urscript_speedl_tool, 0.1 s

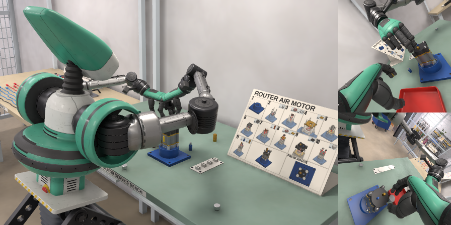R 8 561 1469, 1 100 -1, -95 1 31, 29, tips 15 25 124, 24 69 126, 6 69 125, -10 40 66, -21 39 60. L -22 601 1601, 32 94 -12, -86 34 38, 68, tips 15 -5 125, 24 -88 125, 6 -88 125, -10 -40 66, -22 -39 60. Base. Camera 722, 0 34 94, 100 -1 0

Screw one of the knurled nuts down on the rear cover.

speedl(in_tool([-0.001, -0.002, 0.012, 0.02, -0.01, -1.57]), a=5) # right
rq_move(177) # right
set_thumb([0.000, 0.000, 0.000]) # right
set_index([0.000, 0.000, 0.000]) # right
set_middle([0.000, 0.000, 0.000]) # right
set_ring([0.000, 0.000, 0.000]) # right
set_little([0.000, 0.000, 0.000]) # right
speedl(in_tool([0.000, 0.000, 0.000, 0.00, 0.00, 0.00]), a=5) # left
rq_move(74) # left
set_thumb([0.000, 0.000, 0.000]) # left
set_index([0.000, 0.000, 0.000]) # left
set_middle([0.000, 0.000, 0.000]) # left
set_ring([0.000, 0.000, 0.000]) # left
set_little([0.000, 0.000, 0.000]) # left
set_base([0.000, 0.000, 0.00])
